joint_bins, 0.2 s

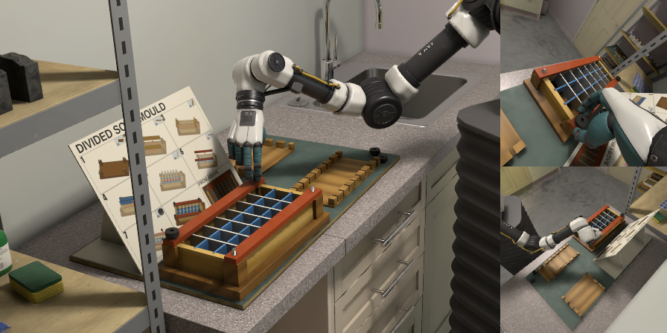R joints 36 23 85 52 -98 -47, 548 -301 112, 0 -1 -100, 58 82 -1, 30, tips 15 24 124, 24 70 126, 7 70 125, -10 40 66, -21 39 59. Torso joints 451. Base. Camera 1240 1172 815, -39 -84 -39, -90 44 -6

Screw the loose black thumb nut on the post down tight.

150 123 93 133 101 71 52 128 130 128 128 125 128 128 126 128 128 128 128 128 128 128 128 128 128 128
